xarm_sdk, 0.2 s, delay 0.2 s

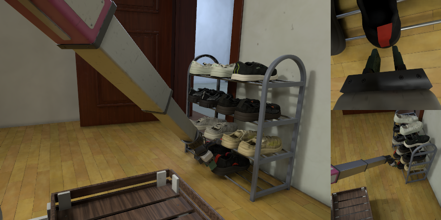R 836 595 85, 57 -1 -82, -1 -100 0, 32. Camera 129 -319 640, 42 88 -23, 90 -43 1
arm.set_servo_cartesian([835.8, 595.2, 84.9, -180.0, -34.9, -0.6])
arm.set_gripper_position(292)

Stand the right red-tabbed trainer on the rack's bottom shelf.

arm.set_servo_cartesian([765.2, 558.4, 142.6, -180.0, -34.9, -0.6])
arm.set_gripper_position(563)
